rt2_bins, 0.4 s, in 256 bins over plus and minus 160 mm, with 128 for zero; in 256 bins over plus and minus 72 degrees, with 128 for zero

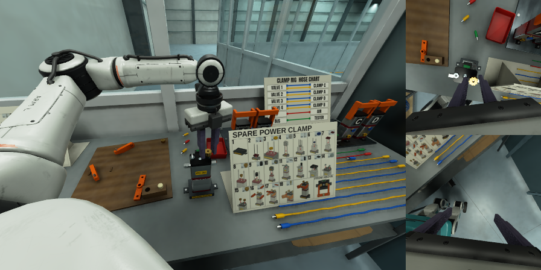R 260 -311 327, 0 0 -100, 0 -100 0, 128. L 441 248 207, 1 0 -100, 90 -44 1, 33. Base. Head 36 36. Camera 141 51 540, 65 48 -59, 59 -81 0

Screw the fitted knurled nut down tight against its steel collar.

0 128 128 128 128 128 128 0 128 128 128 128 129 198 255 128 128 128 128 128
